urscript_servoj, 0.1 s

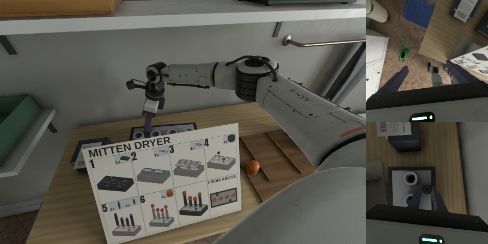R joints 87 27 -100 57 -78 65 -28, 642 -176 97, 16 23 -96, 82 -57 0, 30. L joints 115 60 -96 117 108 -98 69, 381 260 275, 0 0 -100, 20 -98 0, 128. Torso joints 394. Base. Head -32 42. Camera 141 -44 570, 63 -39 -67, -53 -85 0
servoj([1.5233, 0.4661, -1.7527, 0.9874, -1.3625, 1.1280, -0.4897]) # right
rq_move(195) # right
servoj([2.0011, 1.0496, -1.6830, 2.0494, 1.8821, -1.7059, 1.2076]) # left
rq_move(0) # left
set_torso([0.394])
set_base([0.000, 0.000, 0.0000])
set_head([-0.5588, 0.7339])

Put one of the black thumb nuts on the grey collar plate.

servoj([1.5199, 0.4647, -1.7531, 0.9847, -1.3631, 1.1252, -0.4913]) # right
rq_move(171) # right
servoj([2.0009, 1.0485, -1.6830, 2.0479, 1.8823, -1.7061, 1.2072]) # left
